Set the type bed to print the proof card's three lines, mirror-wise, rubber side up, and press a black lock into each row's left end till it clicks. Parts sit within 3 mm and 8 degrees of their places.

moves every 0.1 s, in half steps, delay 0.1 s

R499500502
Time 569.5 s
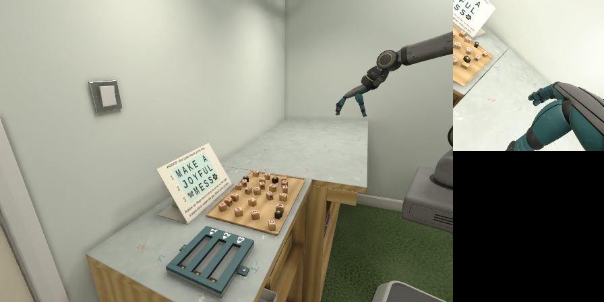C519 R623549484500600500428500569081t513490603i518589604m503590605e689493405

R499494502
R499482502e500482500
R499464502e500464500
R499446502e500450500
R499438502e500448500
R499440502e500448500
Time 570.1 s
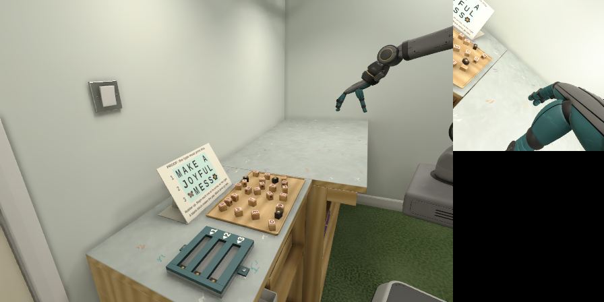C519 R622544484500600500428500569081t513490603i518589604m503590605e689488405

R499446502e500448500
R499450502e500448500
R499452502e500448500
R499462502e499448502
hold
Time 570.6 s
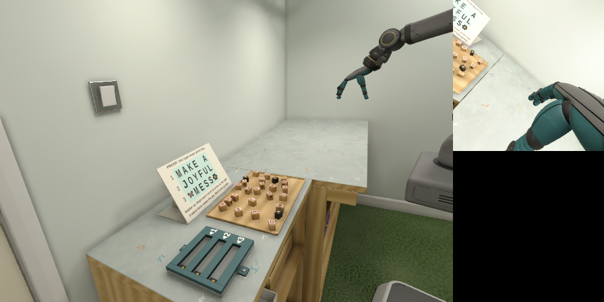C519 R622532484500600500428500569081t513490603i518589604m503590605e689477405

hold
hold
hold
hold
hold
B501504500
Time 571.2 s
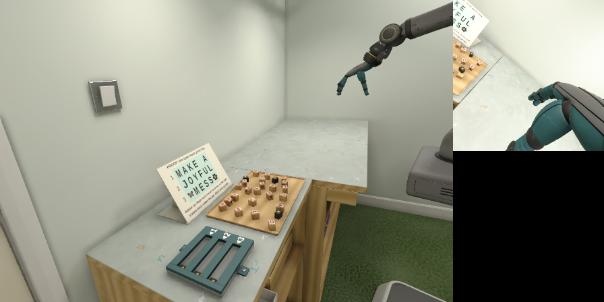C519 R622529484500600500428500569081t513490603i518589604m503590605e688473405

B502513500
R498500499 B504526500
B506539500
B508549501
B509557501
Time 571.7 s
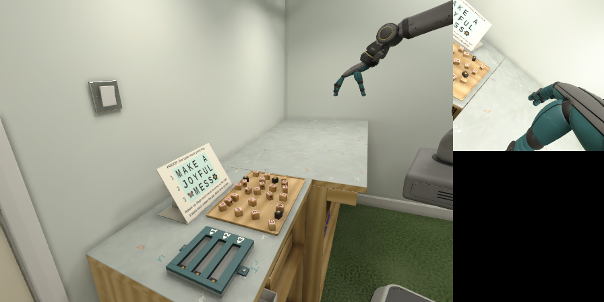C519 R613529477500600500428500569081t513490603i518589604m503590605e676473396

B510562500
B510564500
B510563500
B509560501
B508553500
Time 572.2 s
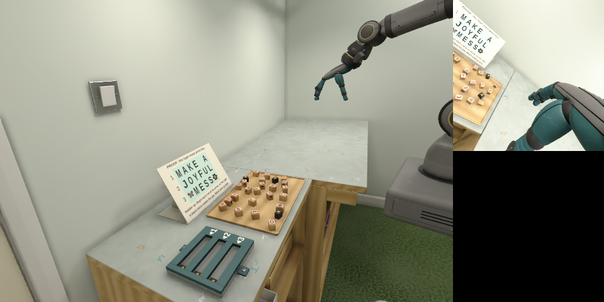C519 R589529458500600500428500569081t513490603i518589604m503590605e655473379

B507544500
B505532500
B503520500
B502509502
B508508511
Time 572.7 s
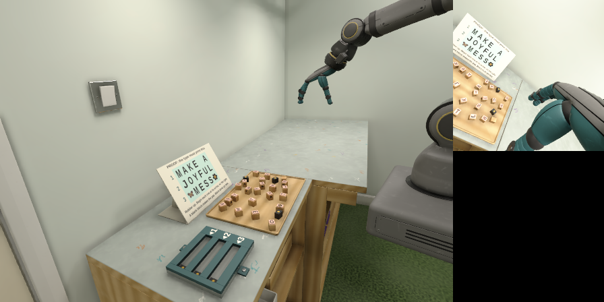C519 R571529445500600500428500569081t513490603i518589604m503590605e638473367

B519517525
B530529539
B537537549
B540540553
B538539551
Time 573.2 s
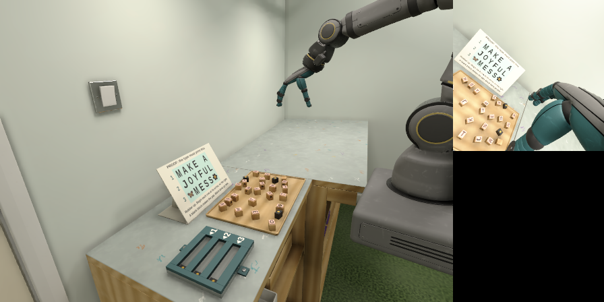C519 R544529436500600500420500560081t513490603i518589604m503590605e616473366

B533533544
B524523532
B512512517
hold
hold
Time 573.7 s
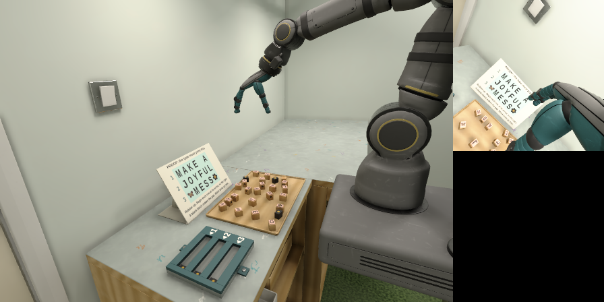C519 R517530424501600500413500550081t513490603i518589604m503590605e602473363

hold
hold
hold
Rm500498500
Ri498500500m500483498
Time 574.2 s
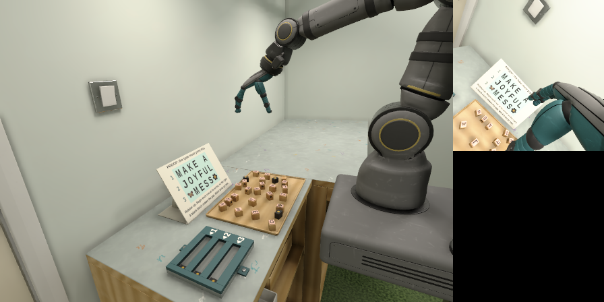C519 R519529424500600500413500550081t513490603i518589604m503589605e602473363

Ri496500500m500460486
Ri496500500m501452466
Ri497500500m502465461
Rm502485471
hold
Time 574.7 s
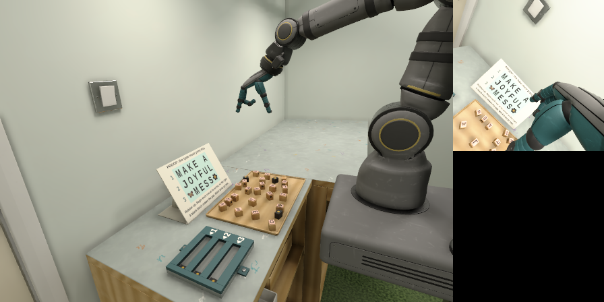C519 R519529424500600500413500550061t513490603i514589604m505538571e602473363

Rm500499495
Rt500501500i500499500m500500498
R495508503499496497500t500506501i500494501
R489520503497492495500t500512501i500489501
R478540504497484491500t500515501i500485501
R467560506493476487500t500513500i500486500
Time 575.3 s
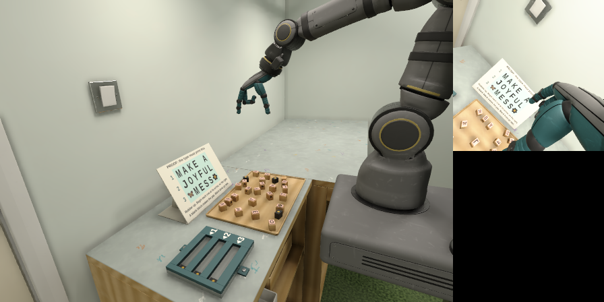C519 R518531424501600500412501548052t513495604i513583605m505537562e601472364

R454582507491468481500t500512500i500487500
R446600506491462476500t500513500i500489500
R444610506493456477500t500508500i500494500
R444614506496454480500t500499500i499500500
R446614504498454487500t500501500i500498500
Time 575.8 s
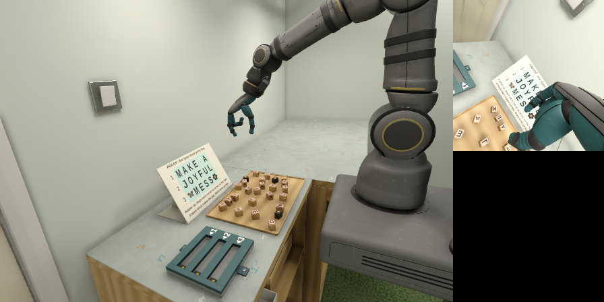C519 R508551425518598496404518522023t513515605i513564605m505537562e579472378

R449614503499454496500t500506499i500492499
R453614504499454504500t499500500i500499500
R457614503499454510500t500501500i500499500
R461614505498454518500t500501500i500502500
R463612503497454522500t500502500
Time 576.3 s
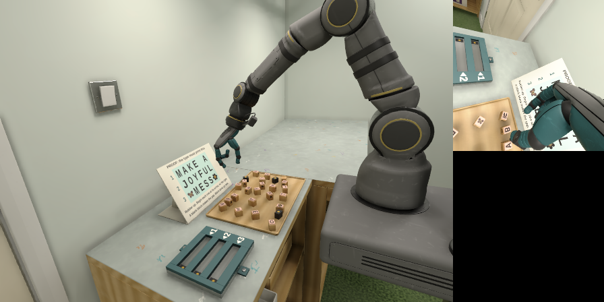C519 R498573425521598501403521491021t512515604i513561605m505537562e563479388

R470606503495458524500
R474596504493462523500
R480580502494468519500
R487564502495472515500
R491546501497480510500
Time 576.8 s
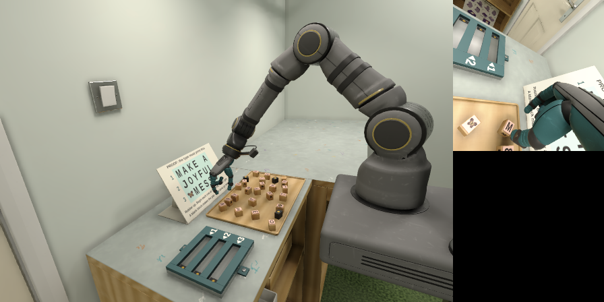C519 R491596426505600501408505461019t513517604i513561605m505537562e556492405

R495530503498486506500
R497516501
hold
hold
R500500500
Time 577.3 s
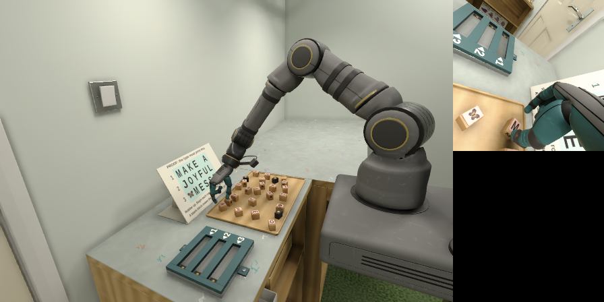C519 R490602426500600500412500452019t513517604i513561605m505537562e554498411

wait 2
R502512501
R504528499t500501500
R504538499t500505500i500497500
R503538499
R500528500i500497500
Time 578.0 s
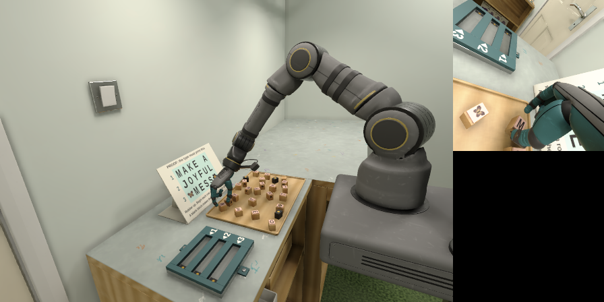C519 R490607426500600500412500452017t513519604i513560605m505537562e554501413

Rt500504500i500497500
Rt500504500i500497500
Rt500504500i500497500
R502494501t500501500i500499500
R502486501t500504499i500495499m500500499
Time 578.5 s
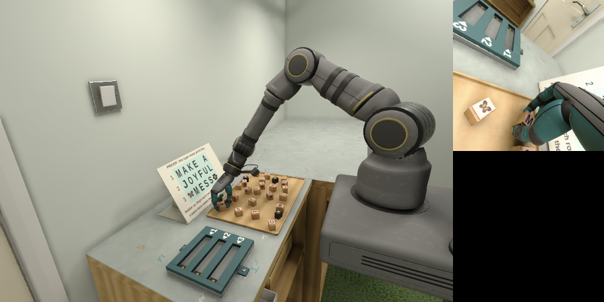C519 R490610426500600500412500452011t513523605i513558605m505537562e553503414

R500470500t501509497i501491498m500500497
R499454496500502500500t501510497i501490498
R493446481501512498500t501511497i502489497m500500497
R489448463501526496500i501489497m500500497
R478458435502544494500
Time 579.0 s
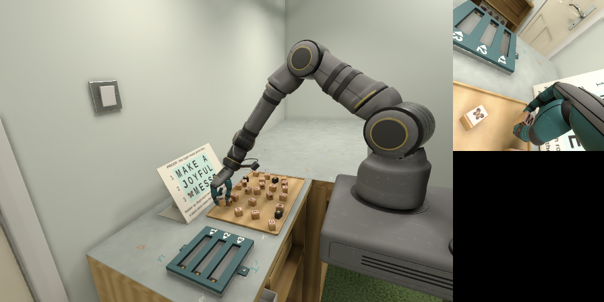C519 R490602424501600501410501456009t513525604i513556605m505537559e555495409

R470468413502562494500m500500497
R466480393500576492500
R465492382501586490500
R466498380499586489500m500500498e484492470
R468500387499580489500e474506475
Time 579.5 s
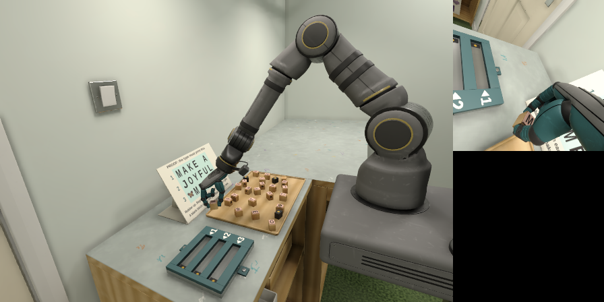C519 R484597406506600500400506498010t513525604i512556605m505537555e555488399

R475498406499568491500
R481500427498554493500t500510497m500501498
R486504450499538497500
R490512472501522498500
R496520486500510500500
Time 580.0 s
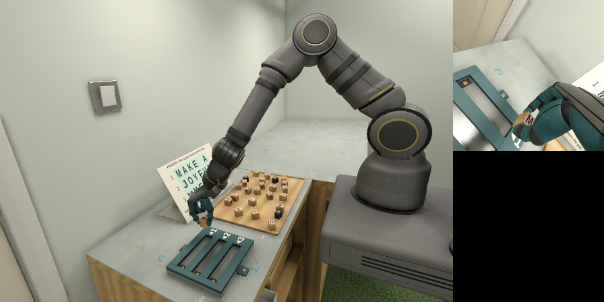C519 R478597386511599494412512545010t513525604i512556605m506538553e549490393

R497530495500504500500
R500526500
hold
hold
hold
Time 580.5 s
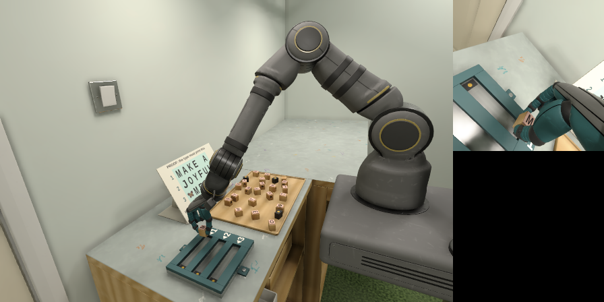C519 R478602384511599494414512550010t512525604i512556605m506538552e545493392

hold
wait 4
R505502506499498502500
R506508506499496502500
R506512506499496502500
R503514503
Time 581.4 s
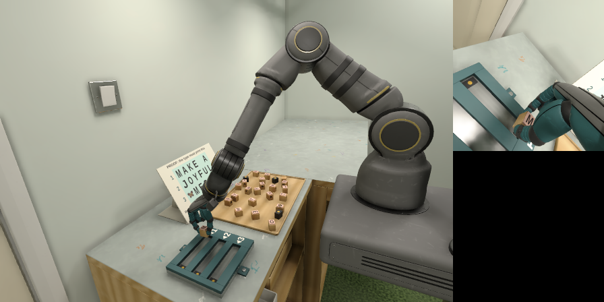C519 R478603385510599494413512548010t512525604i512556605m506538552e545493393

R501514504
R501514504
hold
R499504504
R499502504501500504500
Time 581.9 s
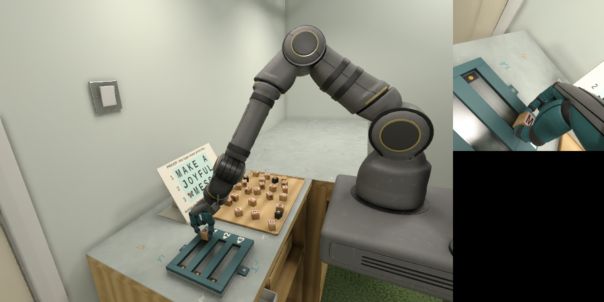C519 R479606385510599494413512548010t512524604i512556605m506538552e544494393

R501502504504500508500
R505502504508500515500
R506502502511500518500
R506500502508500515500
Rt500509498i501494498
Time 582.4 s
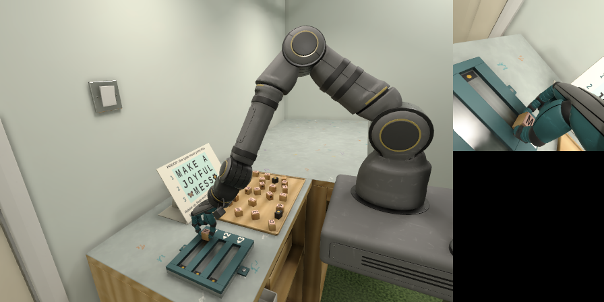C519 R479606386502600499412502548011t512524604i513555605m506538552e544494394

R503500503t500503500i500498500
R501502503t500499500i500501500
Rt500499500i500501500
Rt500498500i500502500
Rt500498500i500502500
